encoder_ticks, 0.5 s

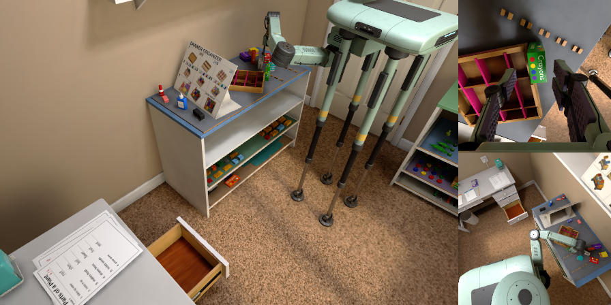R joints -87 101 75 123 73 96 16, 582 159 891, 0 1 -100, -81 -58 -1, 51. Torso joints 593. Base. Camera -666 1313 1695, 60 -41 -69, -56 -83 1
1059,3199,2907,3442,2883,3142,2236,51,593,0,0,2048

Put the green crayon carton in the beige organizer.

1057,3192,2921,3447,2886,3131,2207,51,593,0,0,2048
